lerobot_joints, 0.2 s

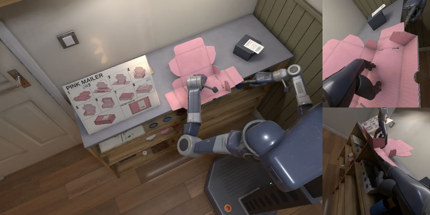R joints 44 6 -19 88 57 -84 -81, 444 -195 791, 18 27 -95, 53 78 32, 0, tips 28 83 88, 28 143 97, 6 40 64, -9 38 58, -21 38 54. L joints 42 47 -70 82 57 -64 -23, 544 116 856, 1 0 -100, -64 77 -1, 53, tips 17 -38 119, 21 -106 124, 0 -107 124, -9 -37 58, -21 -38 54. Torso joints 591. Base. Camera -21 584 1961, 44 -17 -88, -43 -90 -4
{"right_j1.pos": 43.7, "right_j2.pos": 6.4, "right_j3.pos": -19.2, "right_j4.pos": 87.8, "right_j5.pos": 57.1, "right_j6.pos": -84.1, "right_j7.pos": -81.3, "right_grip.pos": 0, "right_thumb_x.pos": 27.9, "right_thumb_y.pos": 83.5, "right_thumb_z.pos": 87.6, "right_index_x.pos": 27.6, "right_index_y.pos": 143.0, "right_index_z.pos": 97.3, "right_middle_x.pos": 5.5, "right_middle_y.pos": 39.9, "right_middle_z.pos": 63.7, "right_ring_x.pos": -9.4, "right_ring_y.pos": 38.0, "right_ring_z.pos": 58.4, "right_little_x.pos": -21.2, "right_little_y.pos": 37.9, "right_little_z.pos": 54.3, "left_j1.pos": 41.7, "left_j2.pos": 46.9, "left_j3.pos": -70.0, "left_j4.pos": 82.3, "left_j5.pos": 57.5, "left_j6.pos": -64.0, "left_j7.pos": -23.4, "left_grip.pos": 55, "left_thumb_x.pos": 17.5, "left_thumb_y.pos": -38.5, "left_thumb_z.pos": 119.1, "left_index_x.pos": 21.0, "left_index_y.pos": -106.1, "left_index_z.pos": 124.1, "left_middle_x.pos": -0.4, "left_middle_y.pos": -106.6, "left_middle_z.pos": 124.3, "left_ring_x.pos": -9.5, "left_ring_y.pos": -37.5, "left_ring_z.pos": 58.2, "left_little_x.pos": -21.1, "left_little_y.pos": -37.9, "left_little_z.pos": 54.4, "t1.pos": 591.5, "forward.pos": 0.0, "left.pos": 0.0, "turn_left.pos": 0.0}

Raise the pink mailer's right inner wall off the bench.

{"right_j1.pos": 42.1, "right_j2.pos": 8.6, "right_j3.pos": -19.9, "right_j4.pos": 92.5, "right_j5.pos": 55.9, "right_j6.pos": -86.8, "right_j7.pos": -74.5, "right_grip.pos": 0, "right_thumb_x.pos": 27.7, "right_thumb_y.pos": 83.8, "right_thumb_z.pos": 87.7, "right_index_x.pos": 26.7, "right_index_y.pos": 143.2, "right_index_z.pos": 97.0, "right_middle_x.pos": 5.5, "right_middle_y.pos": 39.9, "right_middle_z.pos": 63.6, "right_ring_x.pos": -9.5, "right_ring_y.pos": 38.0, "right_ring_z.pos": 58.4, "right_little_x.pos": -20.8, "right_little_y.pos": 37.5, "right_little_z.pos": 54.9, "left_j1.pos": 40.8, "left_j2.pos": 47.3, "left_j3.pos": -70.3, "left_j4.pos": 81.2, "left_j5.pos": 57.6, "left_j6.pos": -64.9, "left_j7.pos": -23.1, "left_grip.pos": 53, "left_thumb_x.pos": 17.6, "left_thumb_y.pos": -38.6, "left_thumb_z.pos": 119.1, "left_index_x.pos": 21.1, "left_index_y.pos": -106.3, "left_index_z.pos": 124.1, "left_middle_x.pos": 1.4, "left_middle_y.pos": -102.6, "left_middle_z.pos": 126.2, "left_ring_x.pos": -9.6, "left_ring_y.pos": -37.4, "left_ring_z.pos": 58.2, "left_little_x.pos": -20.4, "left_little_y.pos": -38.2, "left_little_z.pos": 54.9, "t1.pos": 591.1, "forward.pos": 0.1, "left.pos": 0.0, "turn_left.pos": 0.0}
